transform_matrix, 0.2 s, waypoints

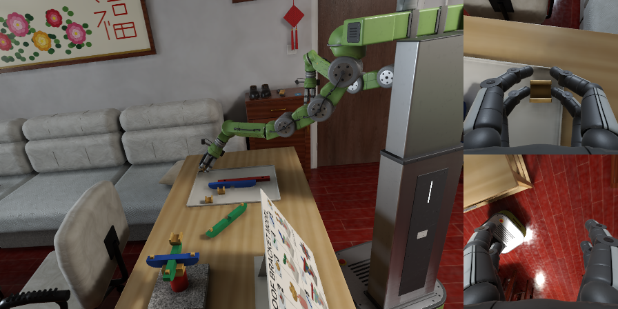R 636 41 249, 1 4 -100, 82 -58 -2, 126, tips 18 -74 147, 18 74 147, -18 74 147, -18 -74 147. L 492 749 54, 14 63 -76, 98 -21 0, 23, tips 18 20 146, 18 -19 146, -18 -24 147, -18 24 147. Base. Camera -878 889 705, 89 -20 -40, -26 -96 -12
right matrix: 0.579 0.815 0.009 0.636 0.814 -0.579 0.040 0.041 0.037 -0.016 -0.999 0.249; gripper: 0.126; thumb: 0.018 -0.074 0.147; index: 0.018 0.074 0.147; middle: -0.018 0.074 0.147; ring: -0.018 -0.074 0.147
left matrix: 0.160 0.978 0.135 0.492 0.746 -0.210 0.632 0.749 0.646 0.000 -0.763 0.054; gripper: 0.023; thumb: 0.018 0.020 0.146; index: 0.018 -0.019 0.146; middle: -0.018 -0.024 0.147; ring: -0.018 0.024 0.147
base: 0.000 0.000 0.000

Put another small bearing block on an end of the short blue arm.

left matrix: 0.160 0.978 0.134 0.492 0.746 -0.209 0.632 0.750 0.646 -0.001 -0.763 0.091; gripper: 0.028; thumb: 0.018 0.022 0.147; index: 0.018 -0.022 0.147; middle: -0.018 -0.022 0.147; ring: -0.018 0.021 0.147
